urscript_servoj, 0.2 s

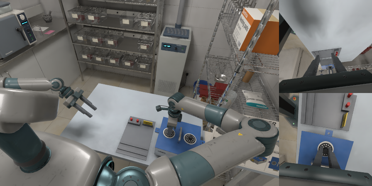R joints 100 57 -115 117 -93 73 -31, 520 -327 108, 0 -1 -100, 100 1 0, 21. L joints 83 63 -97 121 111 -44 -46, 493 158 158, 1 -71 -70, 100 2 0, 50. Torso joints 770. Base. Camera -52 -285 912, 71 19 -68, 27 -96 2
servoj([1.7480, 1.0001, -2.0038, 2.0418, -1.6186, 1.2792, -0.5497]) # right
rq_move(213) # right
servoj([1.4416, 1.1043, -1.6878, 2.1122, 1.9412, -0.7632, -0.7973]) # left
rq_move(155) # left
set_torso([0.770])
set_base([0.000, 0.000, 0.0000])

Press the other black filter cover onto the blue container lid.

servoj([1.7377, 0.9974, -2.0067, 2.0400, -1.6241, 1.2675, -0.5485]) # right
rq_move(228) # right
servoj([1.4435, 1.1034, -1.6865, 2.1103, 1.9442, -0.7658, -0.7975]) # left
set_torso([0.769])
set_base([0.000, 0.000, 0.0001])
